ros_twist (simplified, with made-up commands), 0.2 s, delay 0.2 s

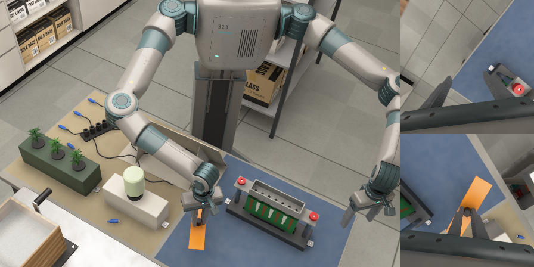R 676 -143 120, 0 0 -100, 22 -98 0, 21. L 707 396 168, 0 0 -100, 23 -97 0, 90. Base. Camera 1429 -275 1414, -66 9 -74, 6 100 7

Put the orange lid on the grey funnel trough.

right_twist: {linear: {x: -0.034, y: 0.165, z: 0.114}, angular: {x: -0.04, y: 0.02, z: 0.72}}
right_gripper: {position: 0.000}
left_twist: {linear: {x: 0.000, y: 0.000, z: 0.000}, angular: {x: 0.00, y: 0.00, z: 0.00}}
left_gripper: {position: 0.090}
cmd_vel: {linear: {x: 0.000, y: 0.000}, angular: {z: 0.00}}
